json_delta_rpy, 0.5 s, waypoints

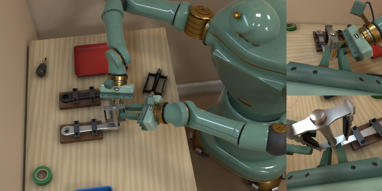R 614 -266 848, 58 38 -72, 56 -83 1, 16. L 601 -230 908, 30 -87 -38, -95 -33 0, 22. Camera 1229 378 2216, -44 -38 -81, -62 78 -2

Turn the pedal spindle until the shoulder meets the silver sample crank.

{"right": {"position": {"x": 0.2, "y": 8.2, "z": -0.2}, "rotation": {"roll": 0.3, "pitch": -0.9, "yaw": -32.7}, "grip": 0.07}, "left": {"position": {"x": 22.0, "y": 8.8, "z": 0.4}, "rotation": {"roll": -0.2, "pitch": 0.3, "yaw": -13.1}, "grip": 0.18}}
